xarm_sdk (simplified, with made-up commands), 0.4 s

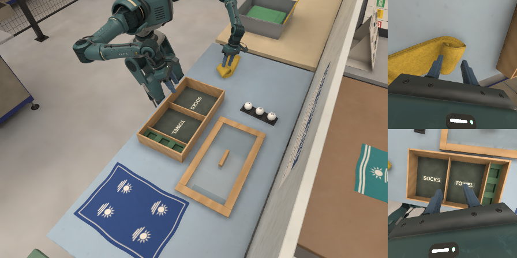R 436 -422 250, 39 15 -91, 35 -94 0, 50. L 500 56 66, -11 -28 -95, -39 -87 30, 43. Base. Camera 921 -1100 1009, -30 53 -80, 88 48 -2
right.set_servo_cartesian([435.5, -421.9, 249.8, -180.0, -24.7, 20.5])
right.set_gripper_position(384)
left.set_servo_cartesian([500.4, 56.3, 65.9, 162.5, -1.0, -23.7])
left.set_gripper_position(336)
base.move(0.0, 0.0, 0.0)

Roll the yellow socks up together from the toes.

right.set_servo_cartesian([435.4, -422.1, 249.6, -180.0, -24.7, 20.5])
left.set_servo_cartesian([499.2, 37.7, 73.5, 177.0, -0.3, -26.5])
left.set_gripper_position(374)
